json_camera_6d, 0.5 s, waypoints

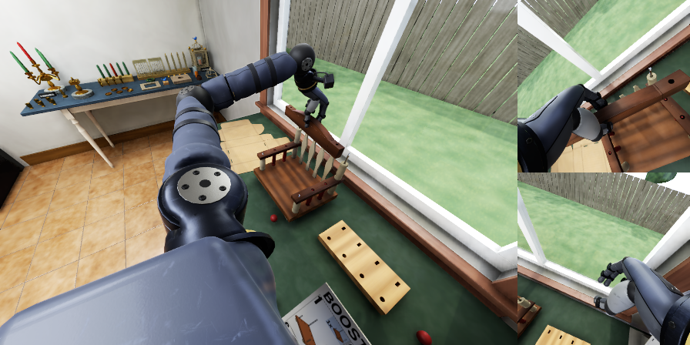R 515 -74 250, -17 39 91, 86 -39 33, 26, tips 15 26 124, 24 67 125, 6 67 125, -10 40 66, -21 39 60. L 191 -178 642, -12 74 66, -87 24 -42, 19, tips 15 -29 124, 24 -63 126, 7 -64 125, -10 -43 56, -22 -42 51. Base. Head 66 46. Camera 680, 0 -69 -72
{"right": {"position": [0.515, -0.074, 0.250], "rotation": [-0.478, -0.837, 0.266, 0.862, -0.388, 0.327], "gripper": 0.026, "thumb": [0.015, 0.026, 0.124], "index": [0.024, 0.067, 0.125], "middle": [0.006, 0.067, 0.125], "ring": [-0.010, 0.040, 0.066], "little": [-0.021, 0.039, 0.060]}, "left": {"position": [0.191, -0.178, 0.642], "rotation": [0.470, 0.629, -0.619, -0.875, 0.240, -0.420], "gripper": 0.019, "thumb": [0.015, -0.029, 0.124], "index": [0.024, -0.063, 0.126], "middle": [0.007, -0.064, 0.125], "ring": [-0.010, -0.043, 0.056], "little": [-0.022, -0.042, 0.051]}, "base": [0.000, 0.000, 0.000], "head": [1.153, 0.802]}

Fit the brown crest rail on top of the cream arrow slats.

{"right": {"position": [0.516, -0.073, 0.250], "rotation": [-0.478, -0.837, 0.265, 0.861, -0.388, 0.328], "gripper": 0.027, "thumb": [0.015, 0.025, 0.124], "index": [0.024, 0.067, 0.125], "middle": [0.006, 0.068, 0.125], "ring": [-0.010, 0.040, 0.066], "little": [-0.021, 0.039, 0.060]}, "left": {"position": [0.254, -0.194, 0.658], "rotation": [0.503, 0.620, -0.602, -0.858, 0.274, -0.435], "gripper": 0.005, "thumb": [0.016, -0.043, 0.120], "index": [0.023, -0.054, 0.123], "middle": [0.006, -0.057, 0.122], "ring": [-0.010, -0.043, 0.056], "little": [-0.021, -0.041, 0.051]}, "base": [0.000, 0.000, -0.001], "head": [1.151, 0.802]}
